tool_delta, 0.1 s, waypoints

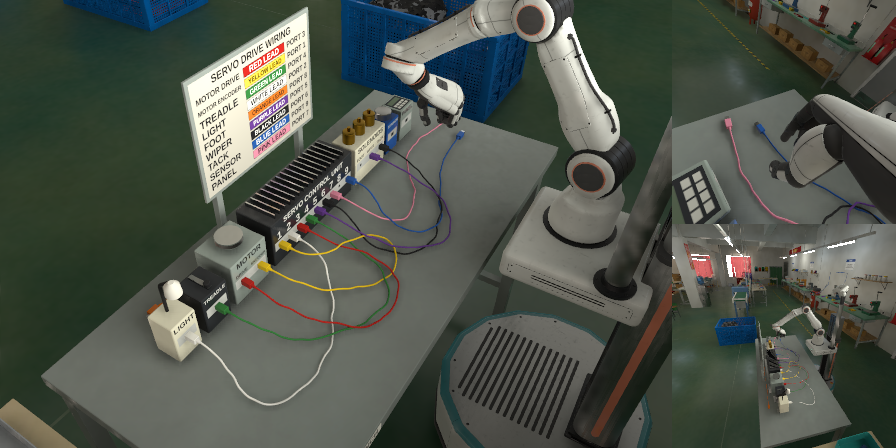R 294 987 1531, 0 97 26, 100 0 -3, 26, tips 21 34 176, 22 99 178, 9 62 105, -14 57 94, -30 55 84. Base. Camera 1095, -1 67 74, 100 1 0

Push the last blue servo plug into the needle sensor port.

R524534514494500524499t500500500i500500500m500500500r500500500l500500500 B500499500
